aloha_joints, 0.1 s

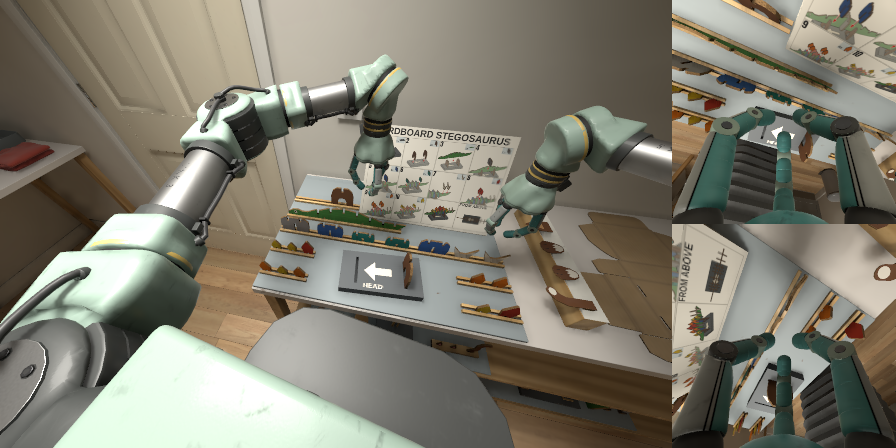R joints 101 34 -105 81 -110 99 6, 579 -225 163, 0 0 -100, -99 -14 0, 24, tips 0 -20 147, 17 10 146, -17 10 146. L joints 95 22 -85 77 -127 119 -14, 573 109 206, -1 -1 -100, 87 -49 0, 24, tips 0 20 146, 17 -10 146, -17 -10 146. Torso joints 353. Base. Camera 101 27 586, 62 23 -75, 35 -94 0
[1.653, 0.378, -1.489, 1.346, -2.218, 2.082, -0.239, 0.17, 0.000, 0.020, 0.146, 0.017, -0.010, 0.146, -0.017, -0.010, 0.146, 1.767, 0.596, -1.836, 1.405, -1.920, 1.732, 0.103, 0.17, 0.000, -0.020, 0.147, 0.017, 0.010, 0.146, -0.017, 0.010, 0.146, 0.353, 0.000, 0.000, 0.000]

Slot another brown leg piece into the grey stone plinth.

[1.643, 0.394, -1.495, 1.216, -2.241, 2.069, -0.180, 0.17, 0.000, 0.020, 0.147, 0.017, -0.010, 0.146, -0.018, -0.010, 0.147, 1.767, 0.596, -1.836, 1.405, -1.920, 1.732, 0.102, 0.17, 0.000, -0.021, 0.147, 0.017, 0.010, 0.147, -0.017, 0.010, 0.146, 0.353, 0.000, 0.000, 0.000]
